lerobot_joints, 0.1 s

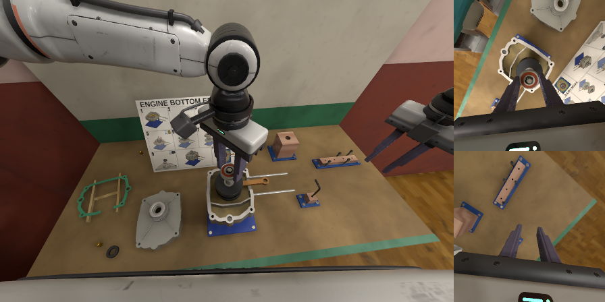R joints 103 83 -97 106 -87 95 -100, 387 -449 189, -1 0 -100, -84 -54 0, 36. L joints 111 12 -99 105 109 -81 46, 355 -13 219, 0 0 -100, 71 71 0, 45. Torso joints 387. Base. Camera 146 -2 550, 63 -1 -77, -2 -100 0
{"right_j1.pos": 102.5, "right_j2.pos": 83.2, "right_j3.pos": -97.0, "right_j4.pos": 105.9, "right_j5.pos": -86.8, "right_j6.pos": 95.1, "right_j7.pos": -100.2, "right_grip.pos": 28, "left_j1.pos": 111.4, "left_j2.pos": 11.6, "left_j3.pos": -98.9, "left_j4.pos": 105.4, "left_j5.pos": 109.0, "left_j6.pos": -80.6, "left_j7.pos": 45.7, "left_grip.pos": 36, "t1.pos": 386.8, "forward.pos": 0.0, "left.pos": 0.0, "turn_left.pos": 0.0}

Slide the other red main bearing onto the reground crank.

{"right_j1.pos": 102.5, "right_j2.pos": 83.2, "right_j3.pos": -97.0, "right_j4.pos": 105.9, "right_j5.pos": -86.8, "right_j6.pos": 95.1, "right_j7.pos": -100.2, "right_grip.pos": 28, "left_j1.pos": 109.4, "left_j2.pos": 11.3, "left_j3.pos": -100.5, "left_j4.pos": 106.1, "left_j5.pos": 106.5, "left_j6.pos": -78.8, "left_j7.pos": 46.5, "left_grip.pos": 28, "t1.pos": 386.8, "forward.pos": 0.1, "left.pos": 0.0, "turn_left.pos": 0.0}
